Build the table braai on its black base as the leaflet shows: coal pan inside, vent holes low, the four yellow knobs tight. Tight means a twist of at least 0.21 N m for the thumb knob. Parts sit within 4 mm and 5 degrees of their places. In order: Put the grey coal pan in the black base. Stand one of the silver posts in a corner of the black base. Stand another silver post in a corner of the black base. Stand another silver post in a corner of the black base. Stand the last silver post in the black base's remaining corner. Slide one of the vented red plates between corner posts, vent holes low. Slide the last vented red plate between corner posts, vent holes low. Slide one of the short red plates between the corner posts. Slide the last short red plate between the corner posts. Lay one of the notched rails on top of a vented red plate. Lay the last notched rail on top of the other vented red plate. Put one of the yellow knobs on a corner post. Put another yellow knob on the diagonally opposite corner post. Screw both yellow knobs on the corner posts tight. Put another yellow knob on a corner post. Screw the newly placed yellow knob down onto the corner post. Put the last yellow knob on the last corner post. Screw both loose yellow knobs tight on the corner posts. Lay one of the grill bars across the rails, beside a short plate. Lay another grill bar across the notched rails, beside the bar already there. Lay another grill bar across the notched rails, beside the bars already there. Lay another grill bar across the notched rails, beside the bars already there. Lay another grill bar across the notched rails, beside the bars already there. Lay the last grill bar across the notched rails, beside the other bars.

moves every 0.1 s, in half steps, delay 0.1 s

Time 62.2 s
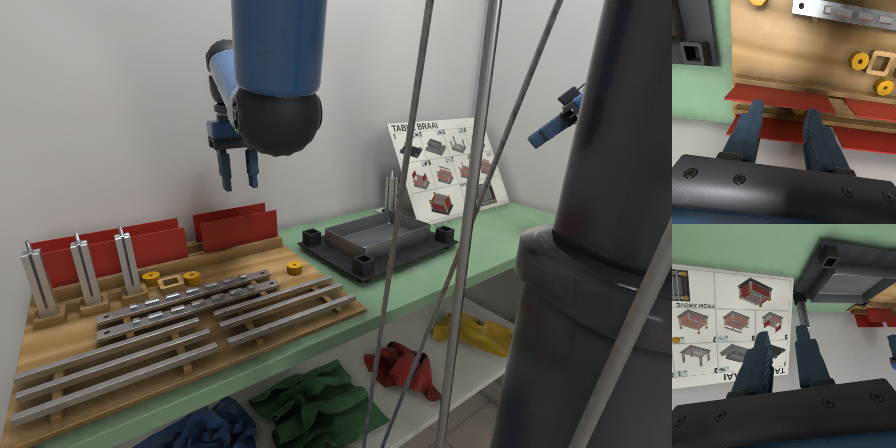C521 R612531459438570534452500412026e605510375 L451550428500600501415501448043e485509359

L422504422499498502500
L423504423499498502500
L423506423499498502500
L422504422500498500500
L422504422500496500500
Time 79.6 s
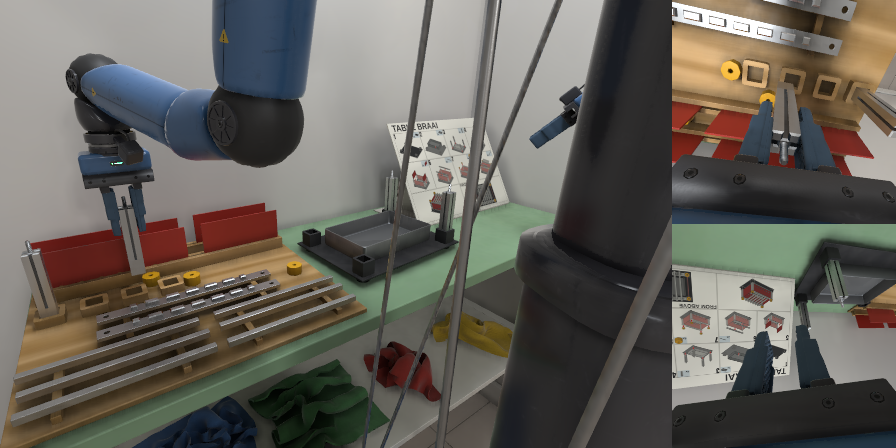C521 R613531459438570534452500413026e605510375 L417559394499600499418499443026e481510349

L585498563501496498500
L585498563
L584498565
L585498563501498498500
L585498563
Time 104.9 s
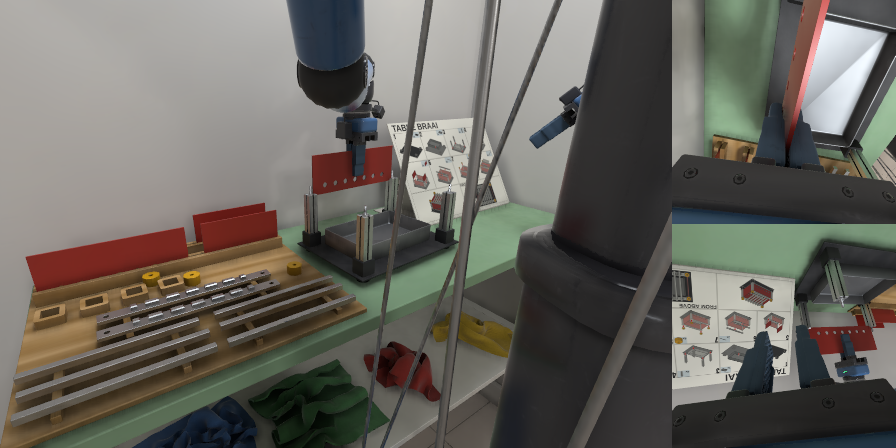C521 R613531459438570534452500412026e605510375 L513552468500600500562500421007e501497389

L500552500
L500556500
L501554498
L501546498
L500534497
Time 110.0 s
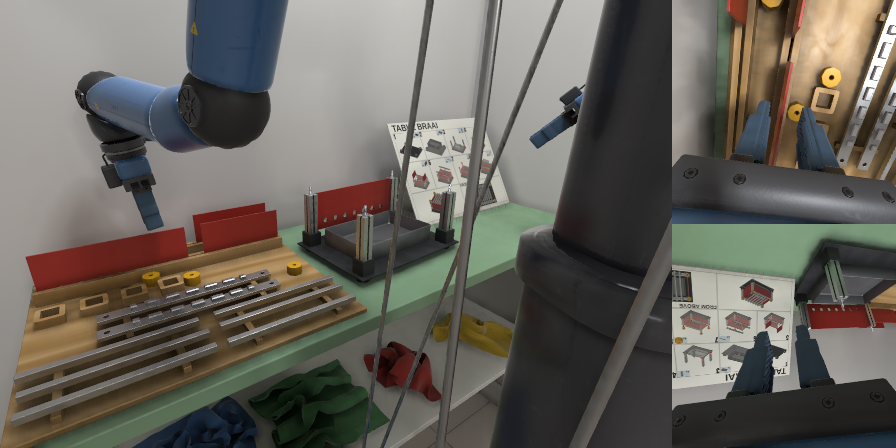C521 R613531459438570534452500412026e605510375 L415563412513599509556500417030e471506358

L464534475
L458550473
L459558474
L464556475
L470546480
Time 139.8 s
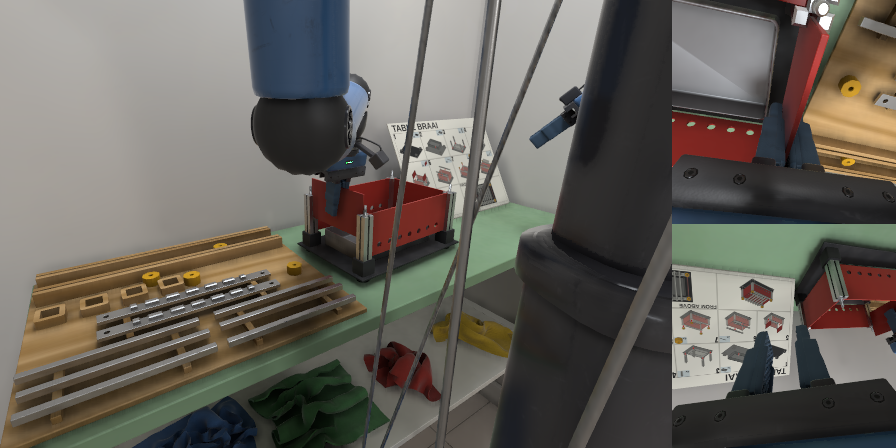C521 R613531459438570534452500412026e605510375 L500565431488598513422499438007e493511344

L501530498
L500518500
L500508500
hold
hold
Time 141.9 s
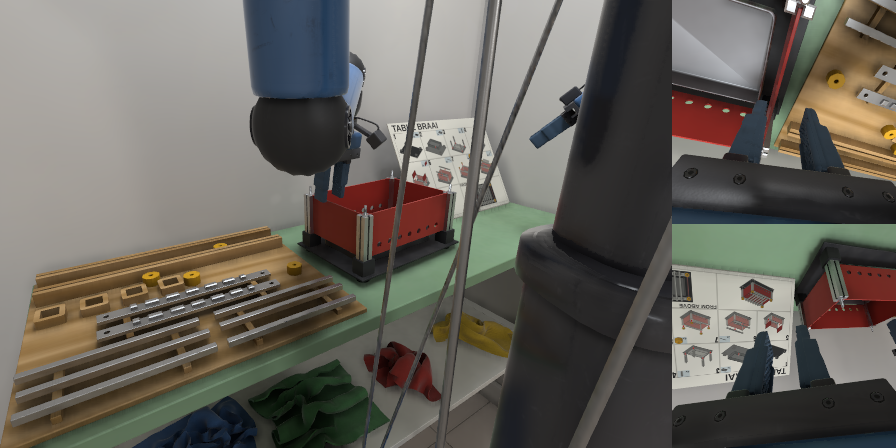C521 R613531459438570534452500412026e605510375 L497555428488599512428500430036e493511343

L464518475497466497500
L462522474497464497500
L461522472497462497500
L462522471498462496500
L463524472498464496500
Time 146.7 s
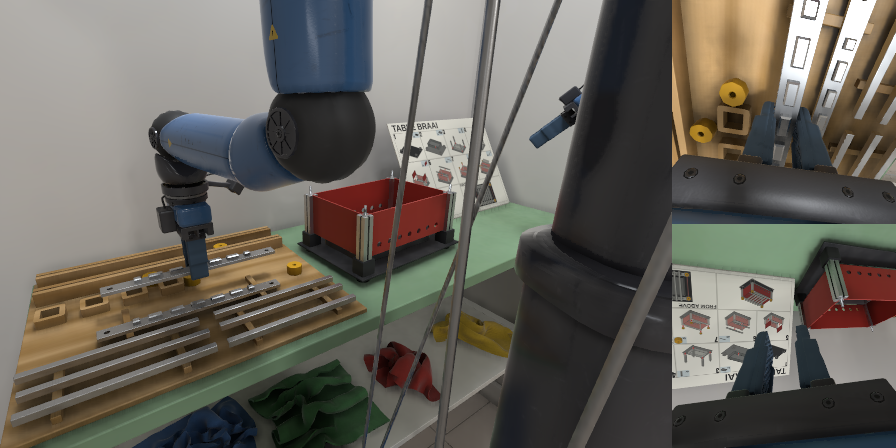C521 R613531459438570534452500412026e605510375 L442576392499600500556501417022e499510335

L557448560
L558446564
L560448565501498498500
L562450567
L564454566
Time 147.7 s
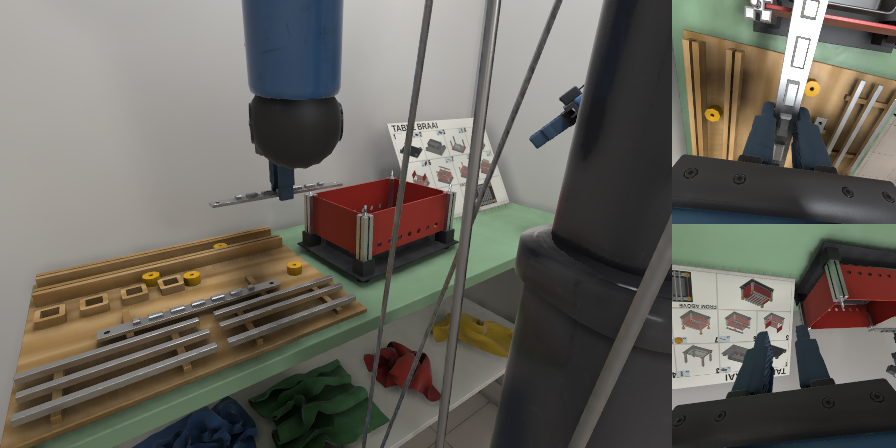C521 R613531459438571534452500413026e605510375 L475554426499600500559500419022e491510350

L560482565
L549488554
L544494547500498500500
L544496547
L547498552
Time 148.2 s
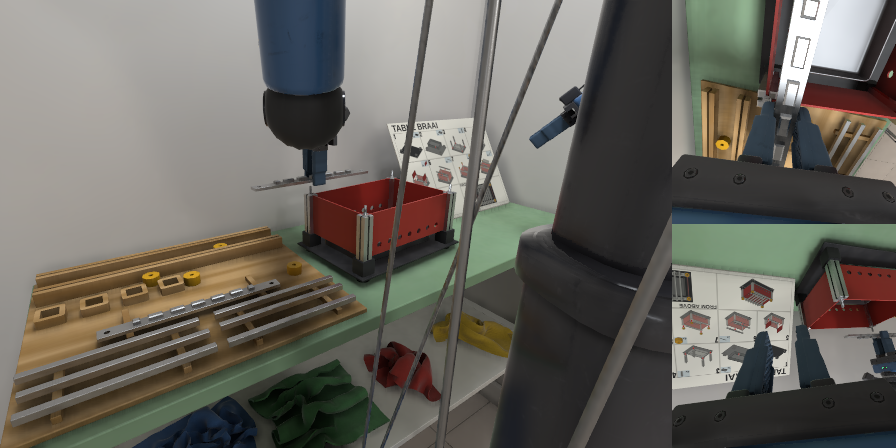C521 R613531459438571534452500413026e605510375 L490551443499600499560500420022e492508365

L555500559501498498500
L561502564
L566502571
L561500564502498501500
L547498550
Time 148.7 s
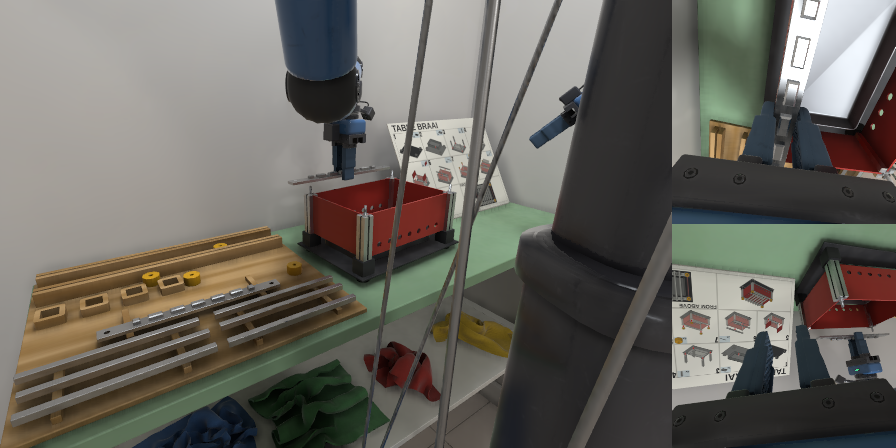C521 R613531459438571534452500413026e605510375 L507552462499600499561500421022e497501381

L530498530501500498500
L511498512
hold
hold
hold
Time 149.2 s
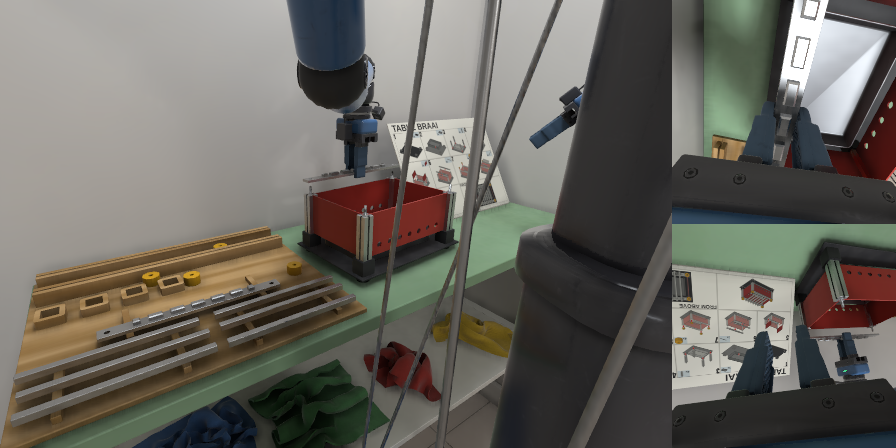C521 R613531460438570534452500412026e605510375 L513552467500600500562500421022e501497389

L502506501
L502514501502498501500
L500518500
L500520497500500500500
L500520497
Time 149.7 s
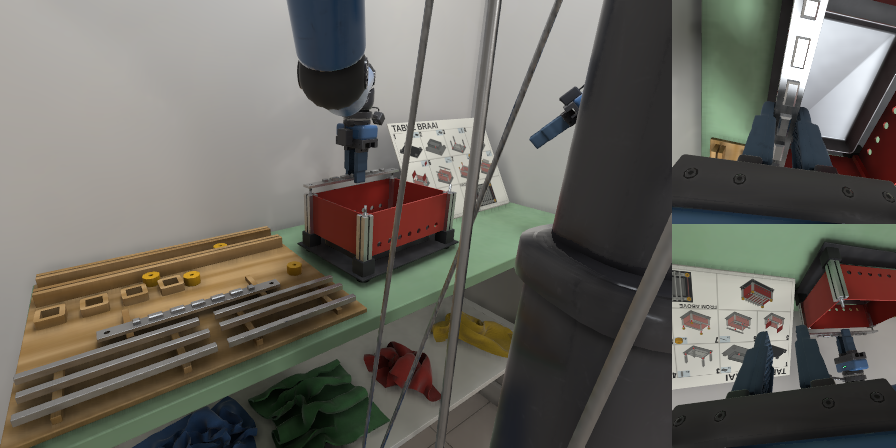C521 R613531460438570534452500412026e605510375 L513556468499600500562501422022e501497388

L500516500
L500508500
hold
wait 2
L500502500500500500514
hold
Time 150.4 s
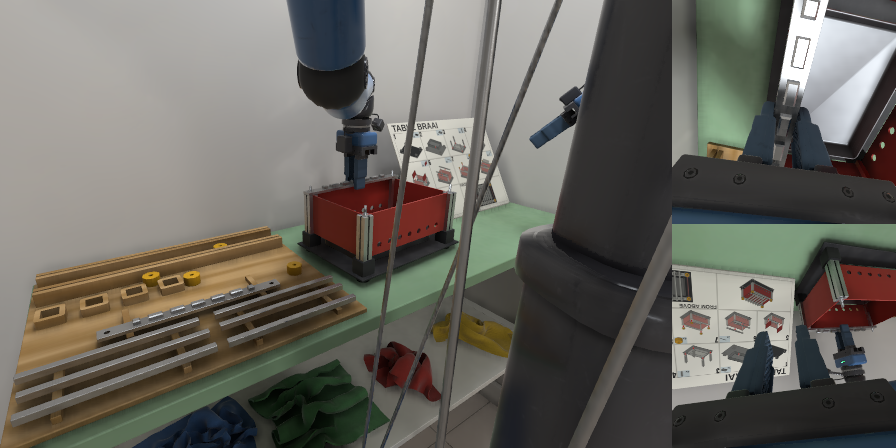C521 R613531459438570534452500412026e605510375 L513559468499600500562501422022e501497388

hold
hold
hold
hold
L500494497
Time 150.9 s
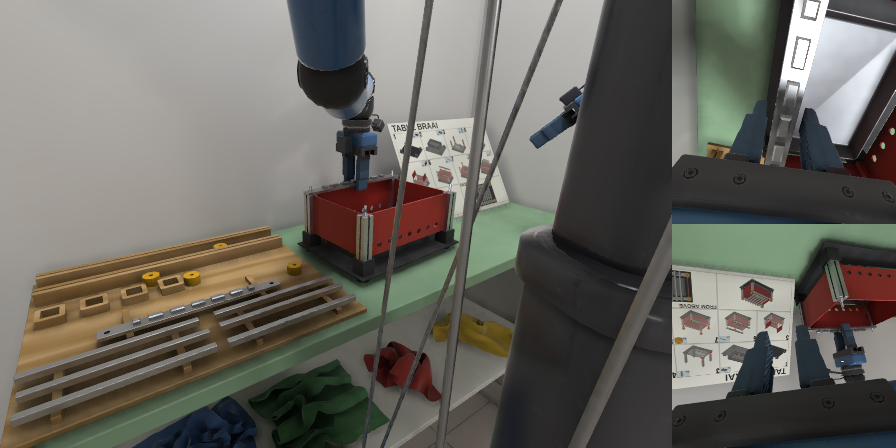C521 R613531459438570534452500412026e605510375 L513560468499600500562501422036e501497389

L500472497
L497452495
L487452487
L477464478
L470478470
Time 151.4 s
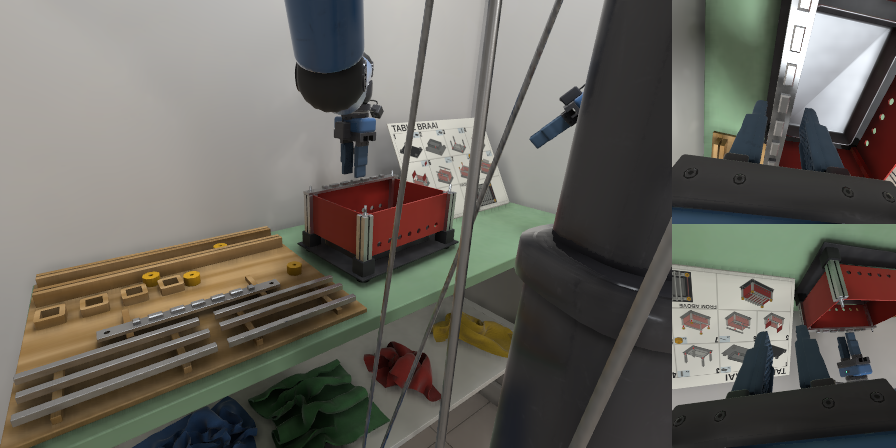C521 R613531459438570534452500412026e605510375 L511551465499600501562501422036e500498387

L469488469
L478494479
hold
L500500500
hold
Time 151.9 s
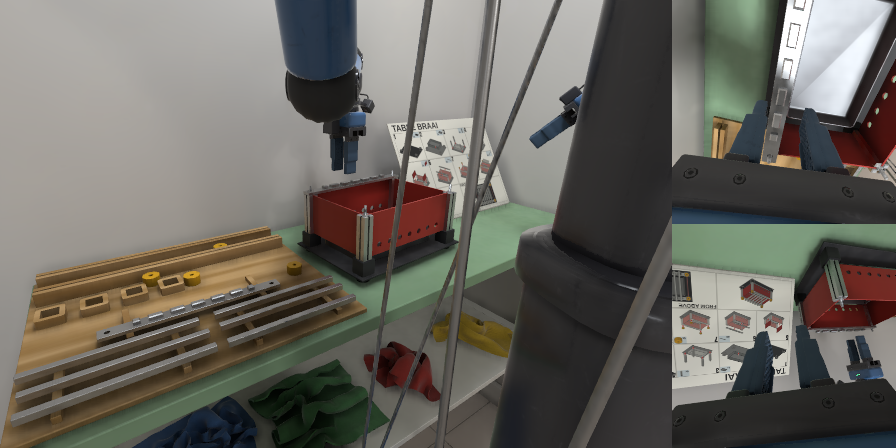C521 R613531459438570534452500412026e605510375 L506548460500600500562501422036e497501382

hold
hold
B500497502
B501487507
B502474513
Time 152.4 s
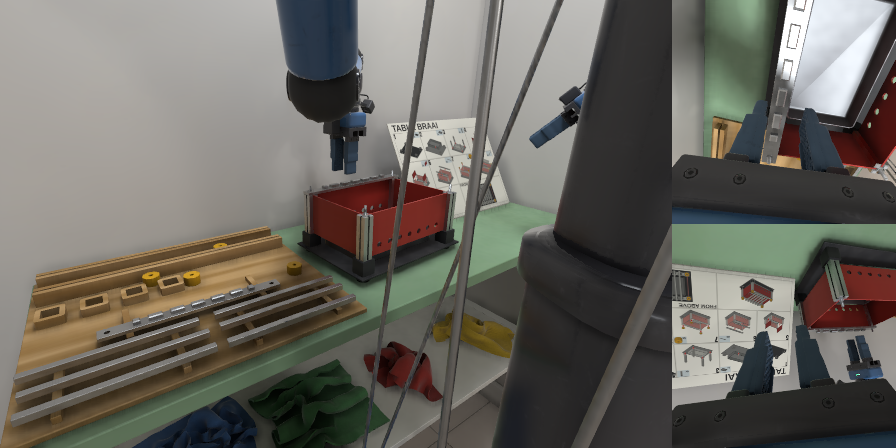C521 R613531460438571534452500412026e606510375 L506548460500600500563500422036e498501382

B503463518
B504459520
B504460519
B503468515
B501481510
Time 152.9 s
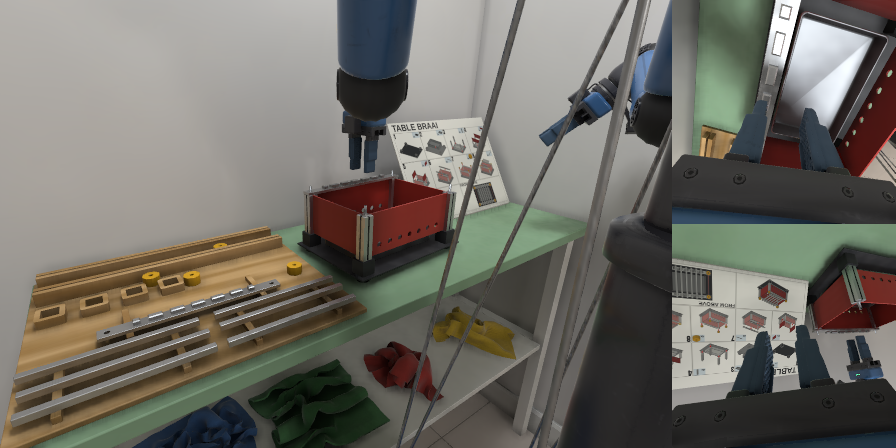C521 R625532471435570530458500409026e621510385 L518548464499600500568501426036e513501384

hold
hold
hold
hold
hold
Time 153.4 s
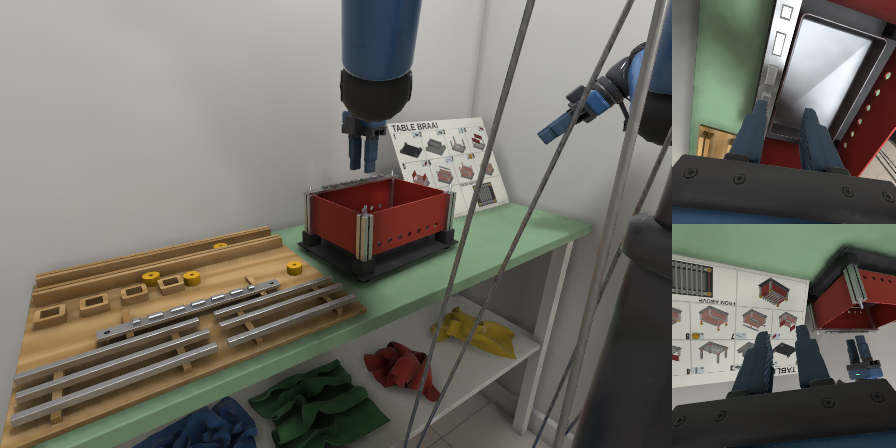C521 R623531472435571529459500409026e624510388 L517548464500600500569500427036e516501385

hold
hold
hold
hold
hold
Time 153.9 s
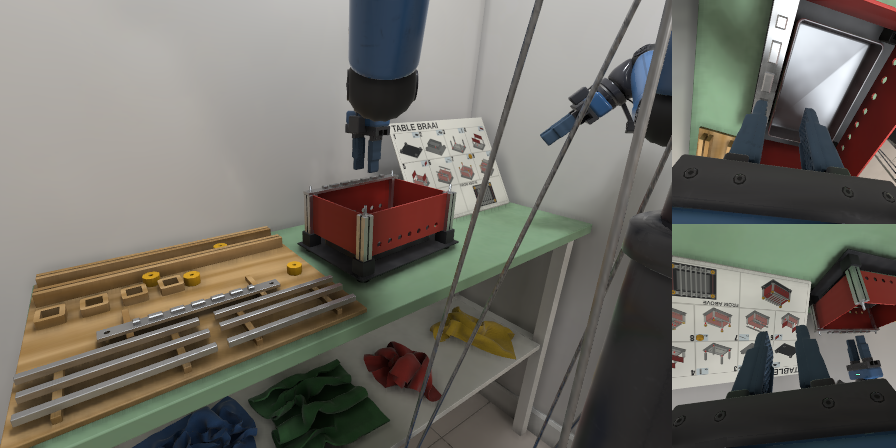C521 R625531472435570529459500409026e625510388 L519548464499600500569501427036e517501385

L480506472500502500500
L463512447500504500500
L449516430500504500500
L439518420500504500500
L434520413500506500500
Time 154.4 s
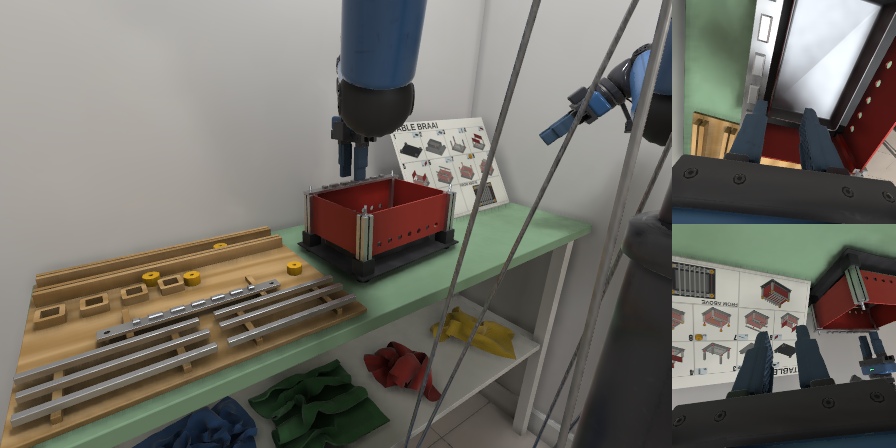C521 R625531472435570529459500409026e624510388 L509551452500600500567501425036e514505375

L434520413500506500500
L434524416500506500500
L437528418499506501500
L440532418499504501500
L440538418499504501500
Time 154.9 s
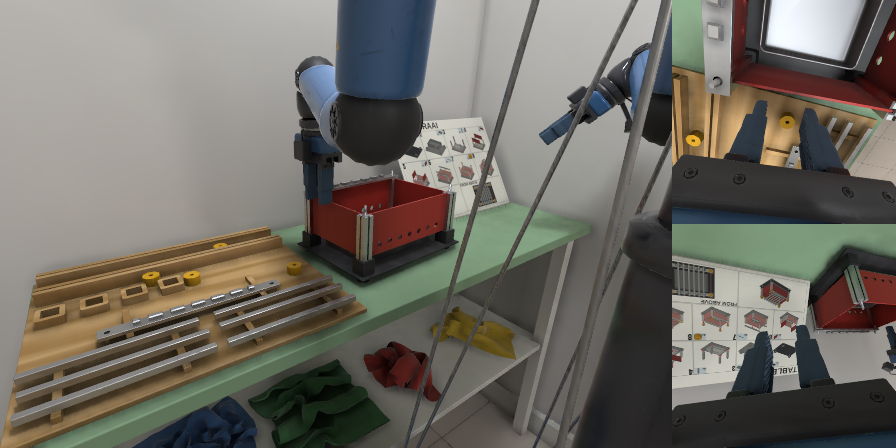C521 R624531472435570529459500409026e624510388 L492557431500600501563501422036e513510354

L440542421500506500500
L439544423500506500500
L439544423499504501500
L440544421499504501500
L441544423499506501500
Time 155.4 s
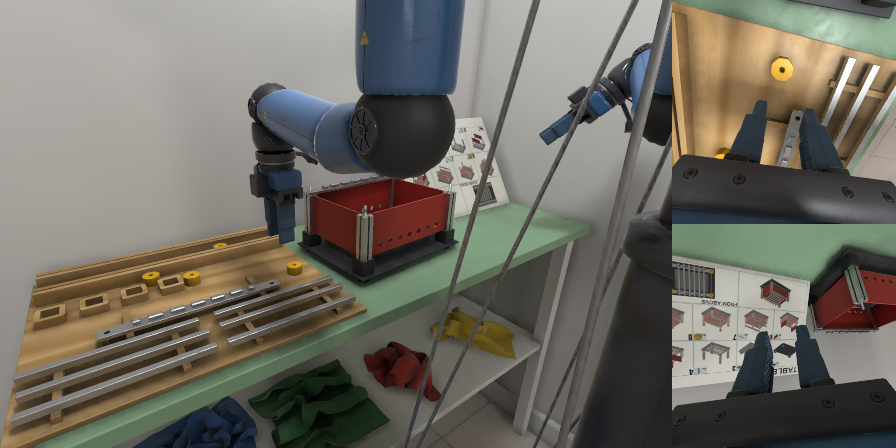C521 R625531472435570529459500409026e625510388 L474569406501600501559500419036e518511340

L444544425
L451536438500504503500
L464526454
L480514475
hold
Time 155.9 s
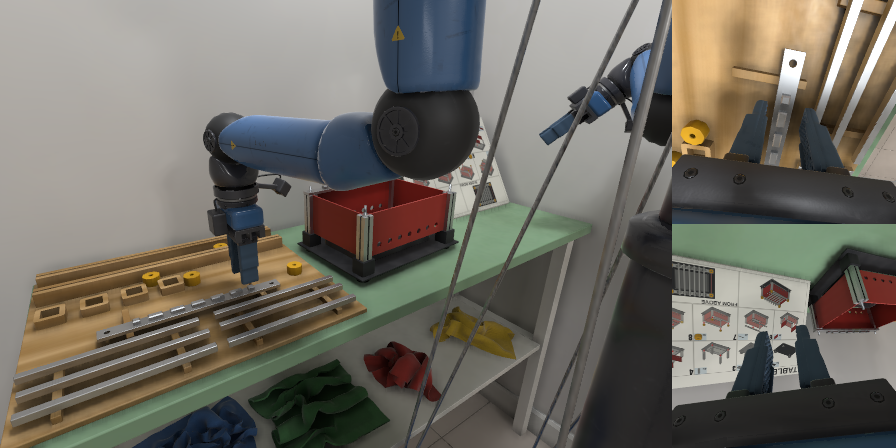C521 R625531472435570529459500409026e625510388 L462579390500600501556501417036e522510338

hold
hold
hold
hold
L500500503
hold
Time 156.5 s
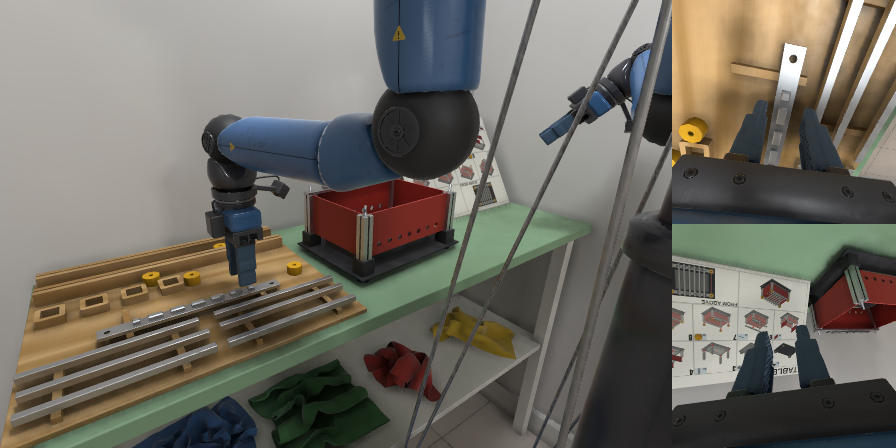C521 R625531472435570529459500409026e625510388 L461579389500600500556501417036e522510338

hold
hold
L480506486
L459516471499502499500
L450526465
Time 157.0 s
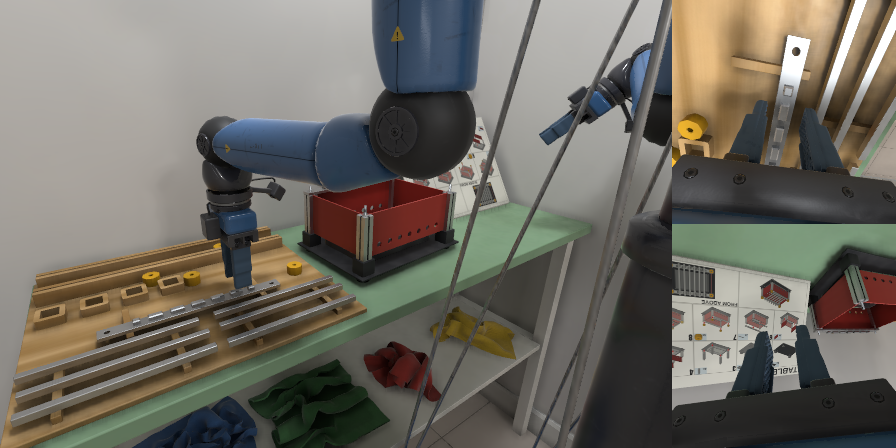C521 R625531472435570529459500409026e625510388 L460580389500600500556501417036e522510339

L449532466500500500500
L456528471
L466522478
L477516483
L484510487
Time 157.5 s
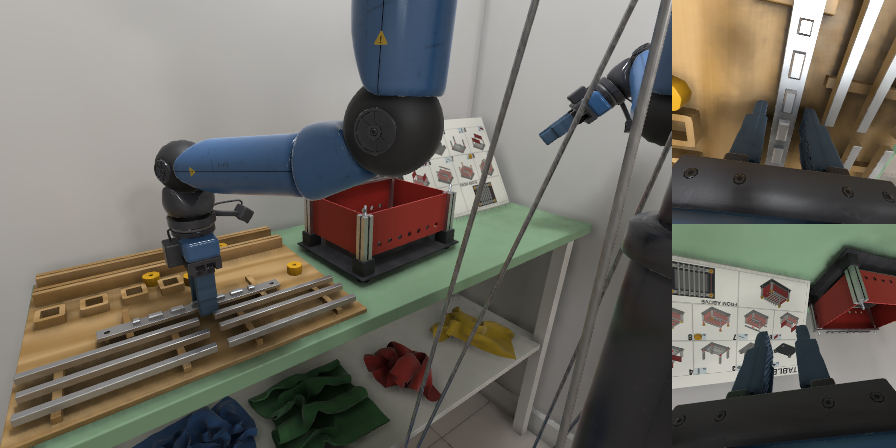C521 R624531472435570529459500409026e624510388 L447587380501600500555500417036e516511344

L491504494
hold
hold
L500500500500500500464
hold
hold
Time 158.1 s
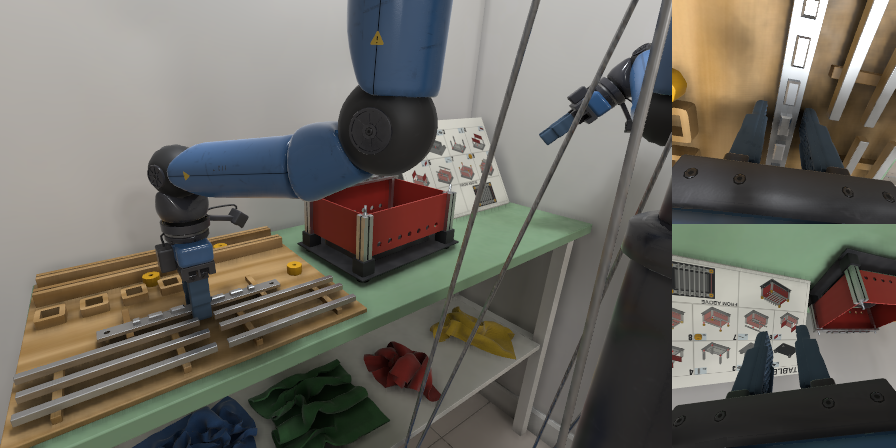C521 R625531472435570529459500409026e625510388 L445589379500600500555500417035e514511344

hold
hold
hold
L500494500
L503474500
L506448503
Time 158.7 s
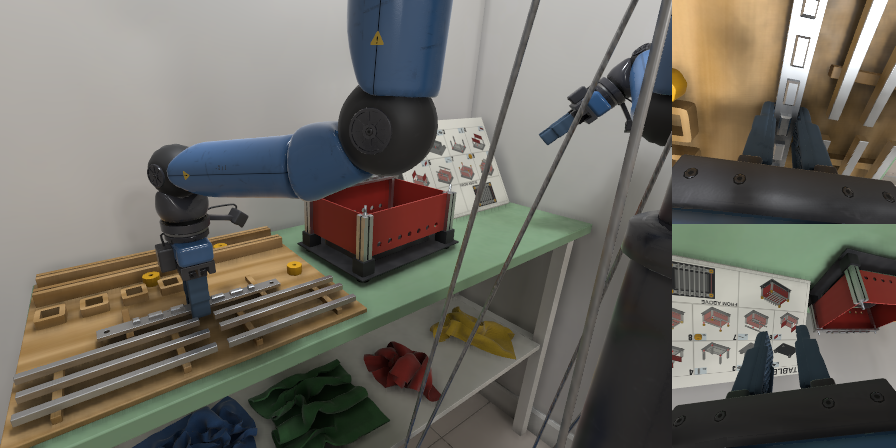C521 R625531472435570529459500409026e625510388 L445588379500600500555500417022e515511344

L520436511
L536438521
L555442529500498500500
L570446538
L575448540500498500500
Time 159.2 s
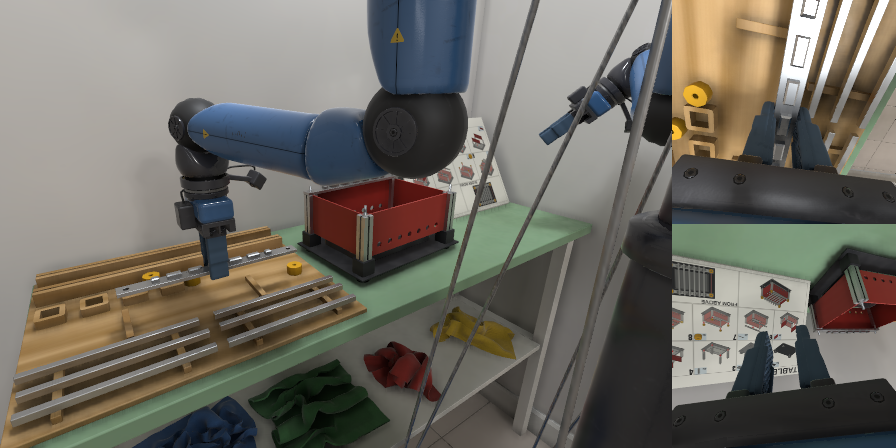C521 R625531472435570529459500409026e625510388 L455572384500600500556500417022e521511341

L575448543
L577450545500498497500
L580452545
L582458545501498499500
L585466547
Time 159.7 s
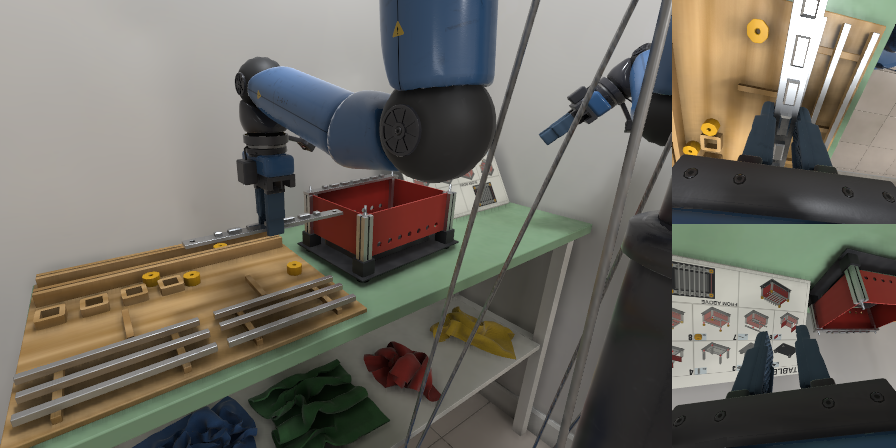C521 R625531472435570529459500409026e625510388 L474559395500600499557500418022e524510333

L587472549501498499500
L588476550
L588480550501498499500
L587482549500498497500
L575486543500498497500
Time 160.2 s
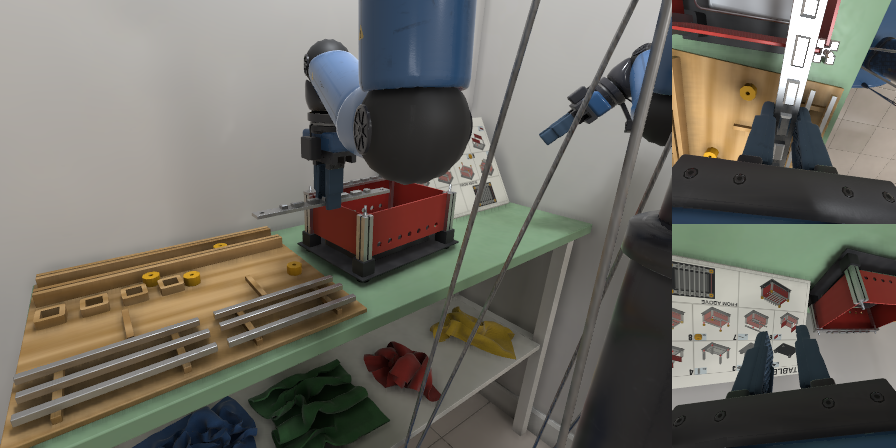C521 R625531472435571529459500409026e624510388 L500552409499600500559500419022e518510332

L564490538
L558494535501498499500
L558498532
L565500536500498500500
L574502542
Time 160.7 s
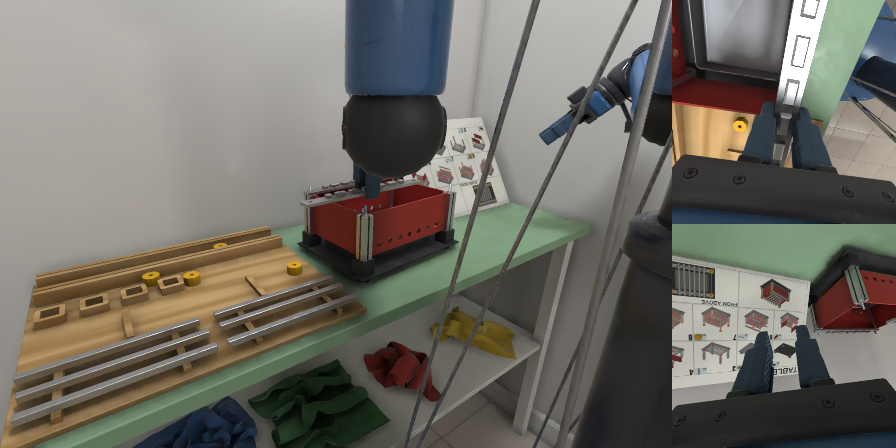C521 R625531472435571529459500409026e624510388 L516551418500600500560500420022e515511341

L581502546
L582502547501498499500
L570502540
L553502529
L527500515
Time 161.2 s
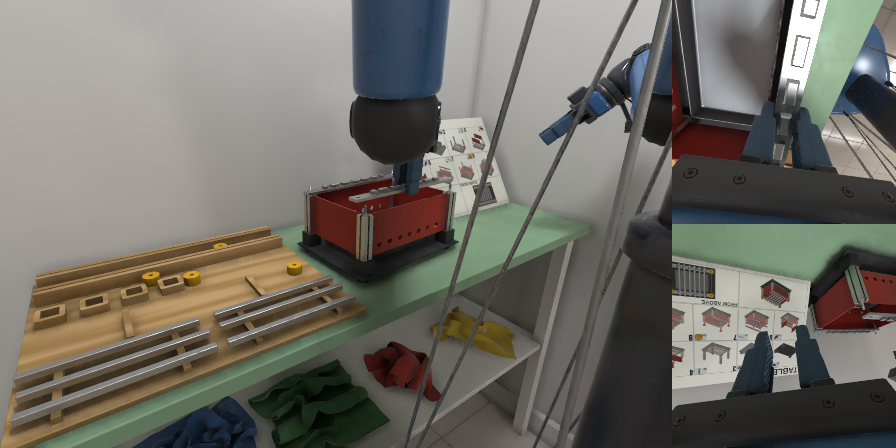C521 R625531472435571529459500409026e624510388 L537552430499600500562500421022e518510354

L507496504
hold
hold
L500508500
L500516500
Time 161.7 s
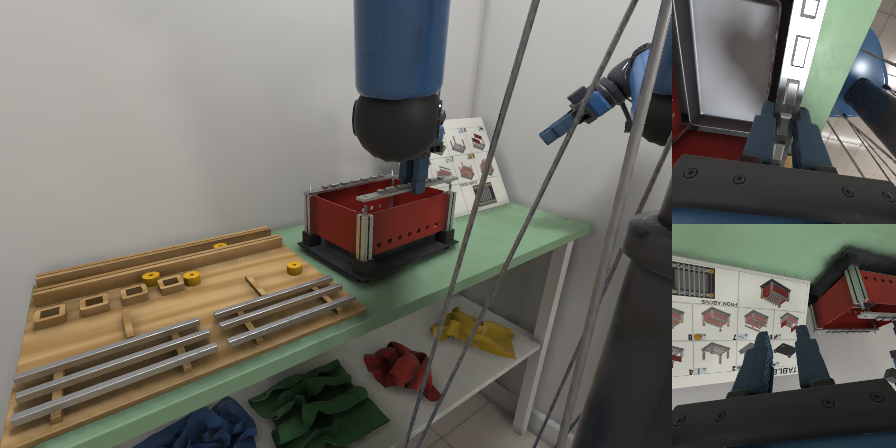C521 R624531472435570529459500409026e624510388 L540552432500600500562500421022e519510357

L501520499
L501520499
L500522500
L499518499
L499508499
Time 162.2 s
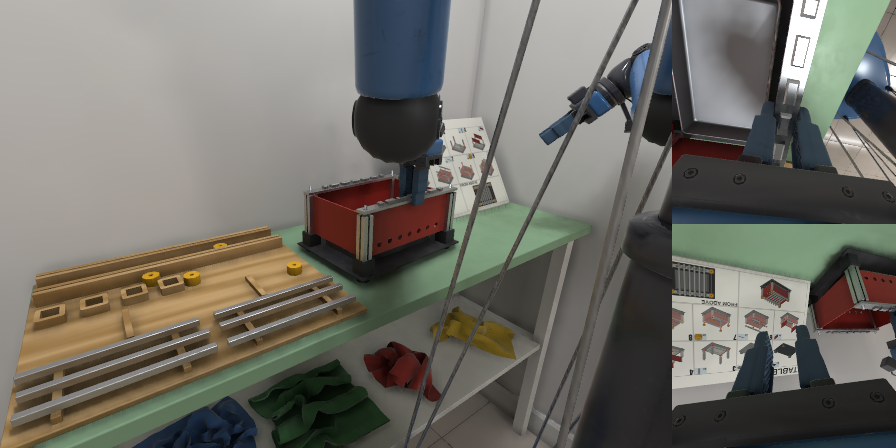C521 R625531472435570529459500409026e625510388 L541559432500600500562500421022e519510356

hold
L501500499
hold
L500502500500500500514
hold
hold
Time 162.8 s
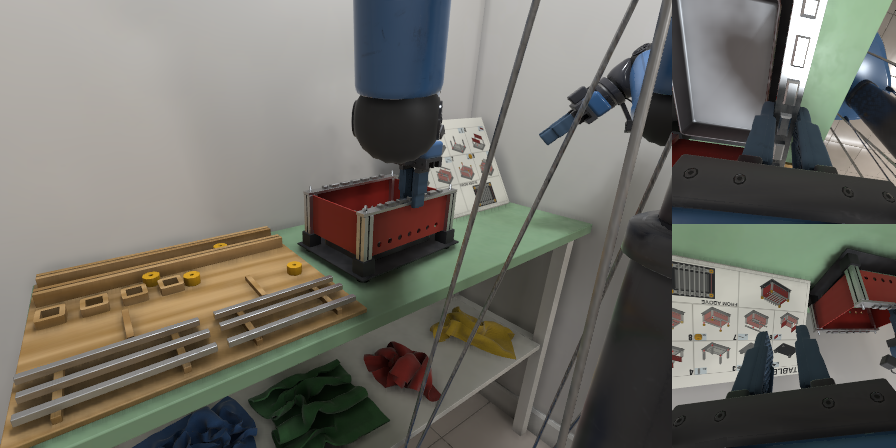C521 R625531472435570529459500409026e624510388 L541559432500600500562500421022e519510355

hold
hold
hold
L499496499
L499474499
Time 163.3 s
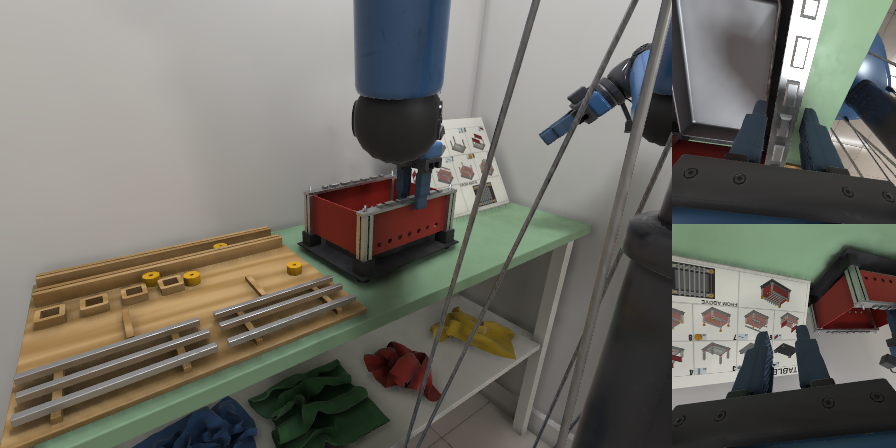C521 R625531472435570529459500409026e625510388 L541560432500600500562500421036e519510356

L496452499500502500506
L482454496500506500500
L463472492500512500500
L439488485500522500500
L419498482500530500500
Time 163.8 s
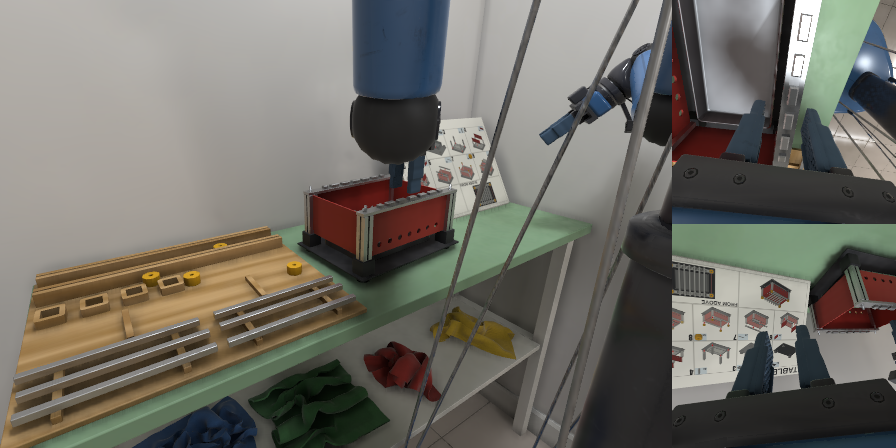C521 R625531472435570529459500409026e625510388 L536551431500600501558500418040e518510355

L408502480500534500500
L406504478500536500500
L406508478499536501500
L405512480500536503500
L405516480500536503500
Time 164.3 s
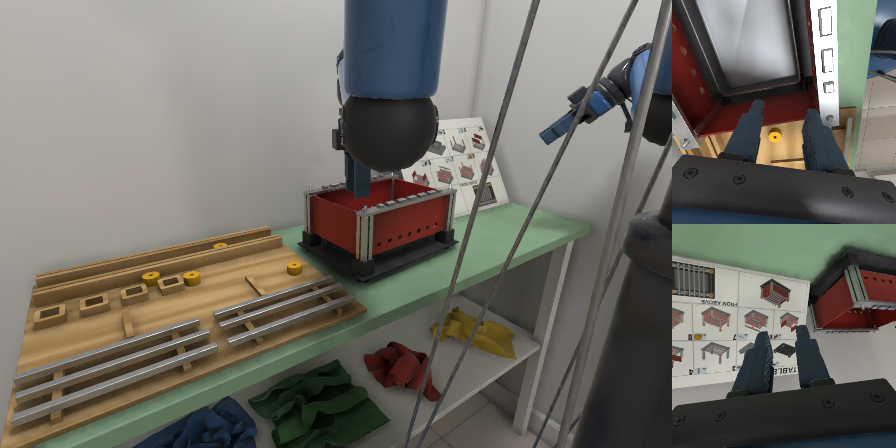C521 R625531472435570529459500409026e624510388 L509552425501600500526500403042e515511348

L406518478499534501500
L404522478500534500500
L404528478501536501500
L404530478500536503500
L405528480500536503500
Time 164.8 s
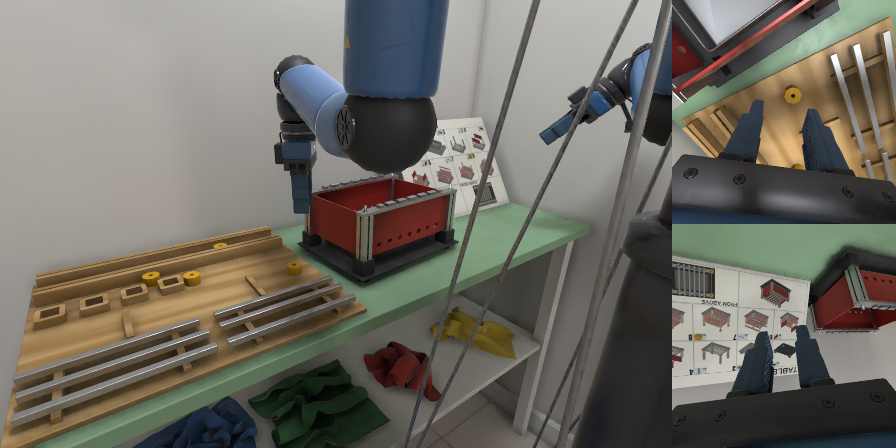C521 R625531472435570529459500409026e625510388 L486557419502600500495500400042e514511346

L404528481500536503500
L402530480500536503500
L402530480500536503500
L404530478499536501500
L404530478499536501500
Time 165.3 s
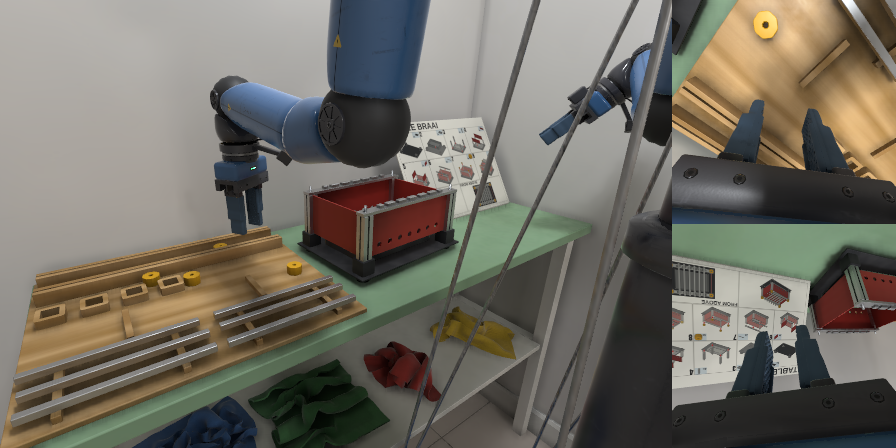C521 R625531472435570529459500409026e625510388 L459565413501600500462501408042e509510351

L405530480501534501500
L404530481501534501500
L402528480500536503500
L402528480500536503500
L407528481500534503500
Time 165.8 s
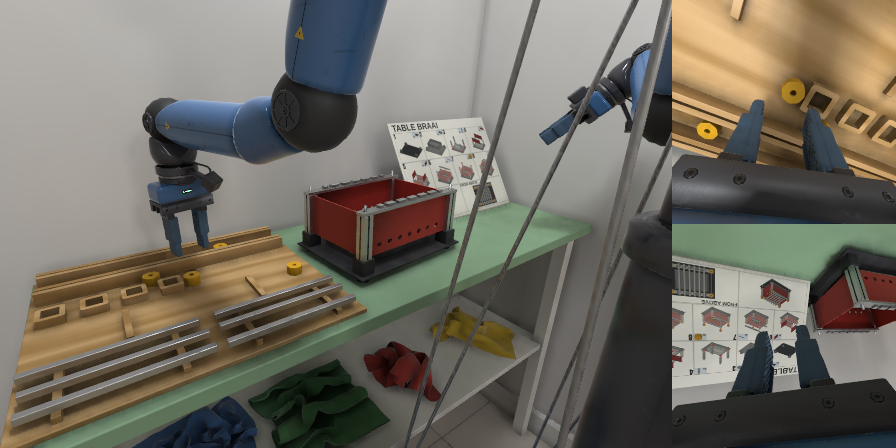C521 R625531472435570529459500409026e625510388 L430575407501600500430501428042e496507359

L421526484500530503500
L438520486499524501500
L465510493
L490502499501504501500
hold
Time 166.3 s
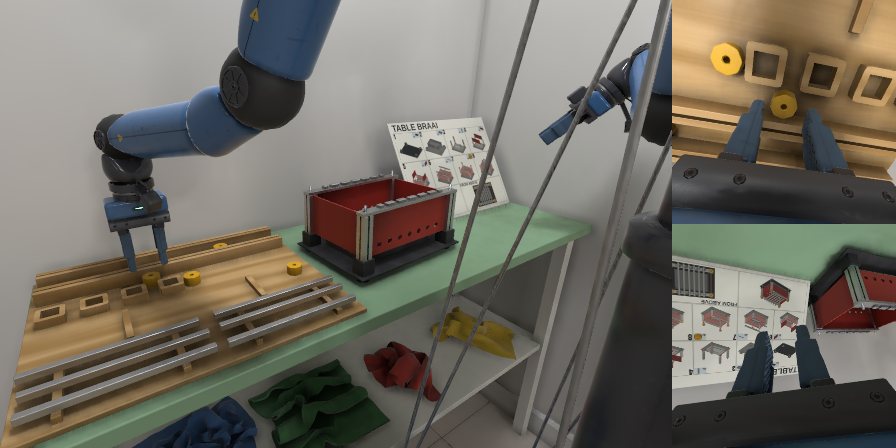C521 R624531472435571529459500409026e624510388 L414580403501600500417500444042e481501364

hold
hold
hold
L499522499
L500540497
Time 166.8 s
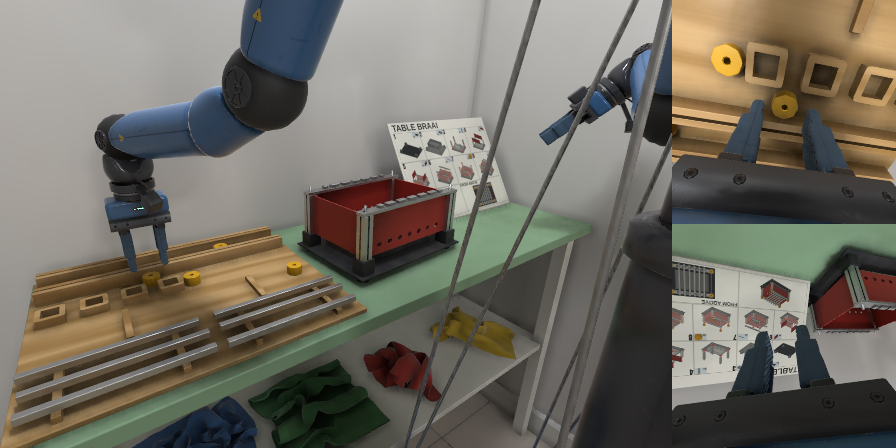C521 R625531472435570529459500409026e625510388 L414580403500600500417500445042e481502364

L501538499499500501500
L500526500
L500514500
hold
hold
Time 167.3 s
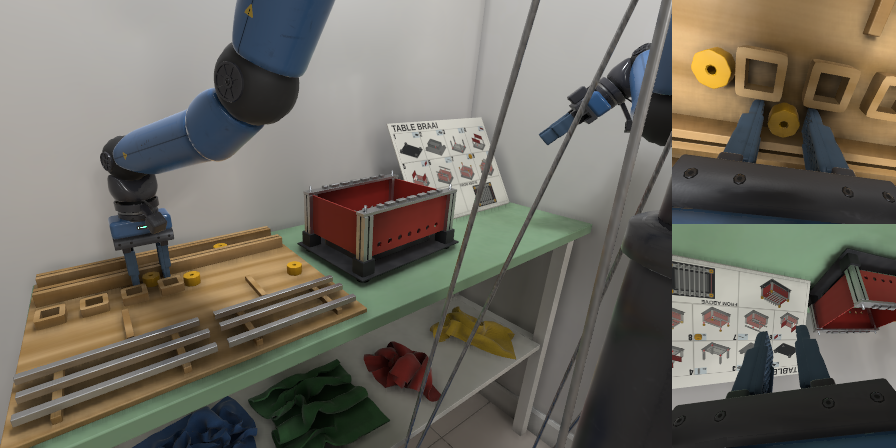C521 R625531472435570529459500409026e624510388 L414589403500600500417500445042e479500365

L501498499500500500460
L501500499500500500460
L500500500500500500460
L500500500500500500468
L500494500
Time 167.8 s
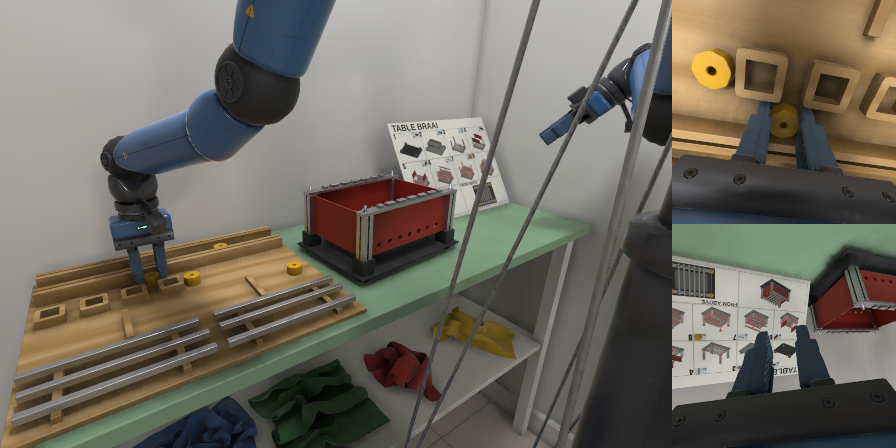C521 R625531472435570529459500409026e625510388 L414588403500600500417499445029e479500365

L500472500
L503448500
L516440504
L533446510
L555458518
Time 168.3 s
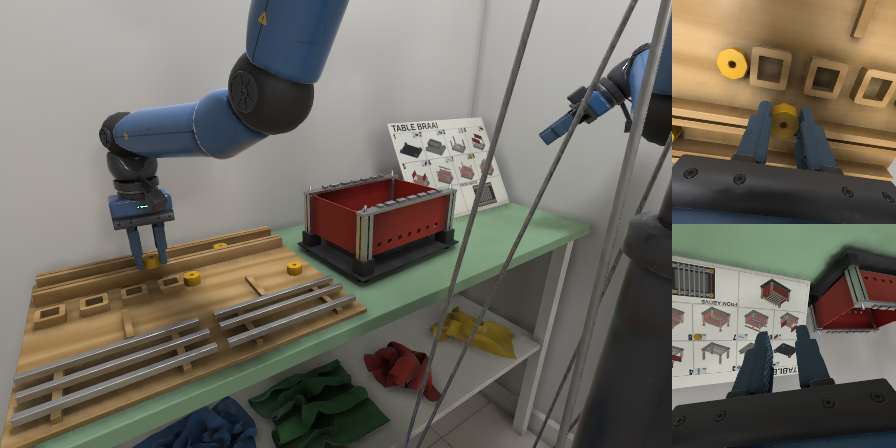C521 R624531472435570529459500409026e624510388 L417578403499600500417499445028e483503363

L577468525
L591472530
L596472533
L598472532
L599472530
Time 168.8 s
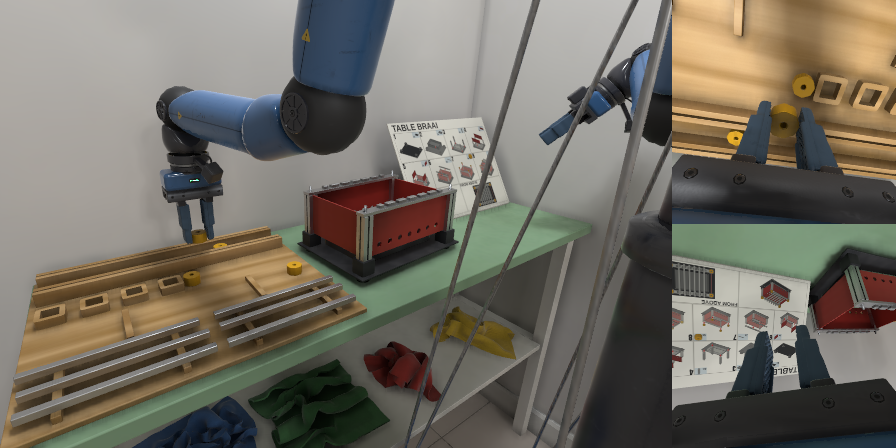C521 R625531472435571529459500409026e625510388 L436569410499600500417499445028e498508358

L601472532500500497500
L599472533
L598474532
L598474532
L599472533
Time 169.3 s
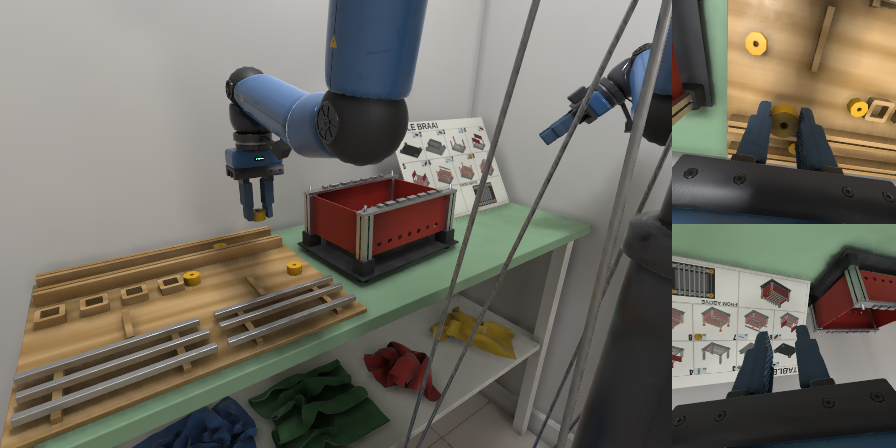C521 R625531472435571529459500409026e624510388 L466561419499600499417499444028e509510353

L599472533
L599474530
L599476530
L601480535
L602484536
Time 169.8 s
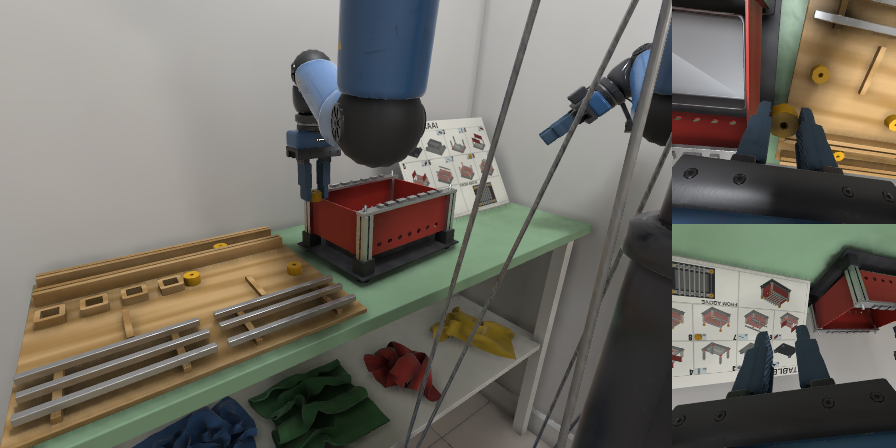C521 R625531472435570529459500409026e624510388 L491554427499600500417499444028e513510352

L602488533
L602492533
L602494533
L602494533
L604494535
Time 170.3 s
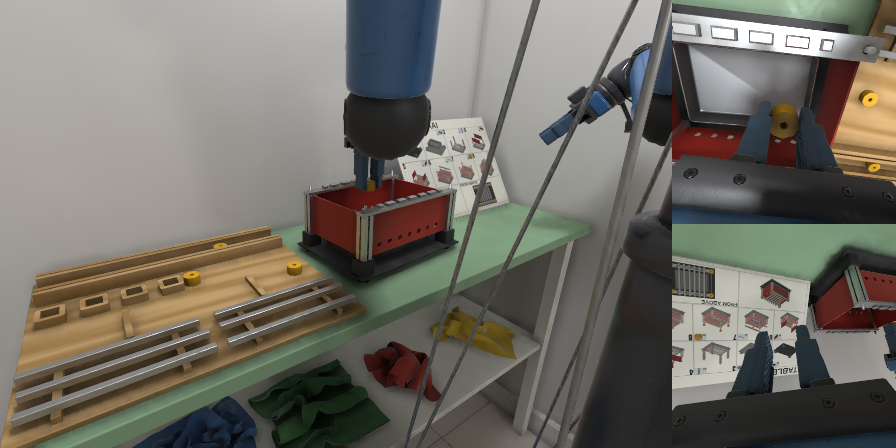C521 R625531472435571529459500409026e624510388 L521551437499600500417499444028e516510359

L604494535
L602494533
L605492533
L602492533
L598494532
